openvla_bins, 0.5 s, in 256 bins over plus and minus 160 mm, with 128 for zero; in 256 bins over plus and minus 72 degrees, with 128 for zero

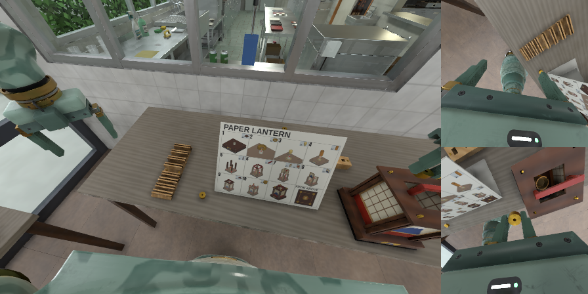R 468 52 333, 0 63 78, 95 25 -20, 26. L -338 -14 373, 0 64 77, 87 -38 32, 110. Base. Camera 1413, 0 -64 -77

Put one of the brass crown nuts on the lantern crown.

128 128 128 128 128 128 40 128 128 128 128 128 128 255 96 102 117
